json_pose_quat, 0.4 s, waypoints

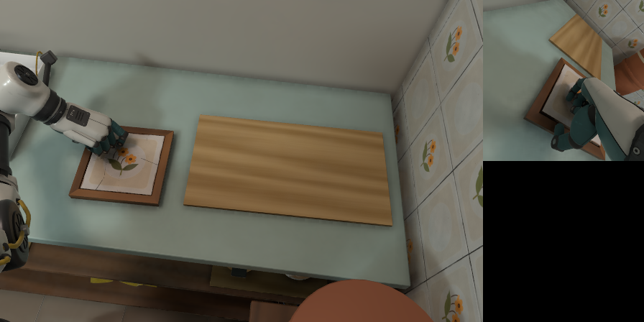R 500 -276 22, 1 -1 -100, -36 -93 1, 30, tips 16 16 107, 16 78 108, 6 43 74, -10 40 65, -21 39 58. Base. Camera -56 -405 779, 49 -18 -85, -27 -96 4
{"arm": {"position": [0.500, -0.276, 0.022], "rotation": [0.005, 0.983, -0.181, 0.007], "gripper": 0.030, "thumb": [0.016, 0.016, 0.107], "index": [0.016, 0.078, 0.108], "middle": [0.006, 0.043, 0.074], "ring": [-0.010, 0.040, 0.065], "little": [-0.021, 0.039, 0.058]}, "base": [0.000, 0.000, 0.000]}

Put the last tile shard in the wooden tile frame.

{"arm": {"position": [0.493, -0.274, 0.066], "rotation": [0.001, 0.984, -0.181, 0.004], "middle": [0.006, 0.043, 0.073], "ring": [-0.010, 0.040, 0.066], "little": [-0.022, 0.039, 0.059]}}
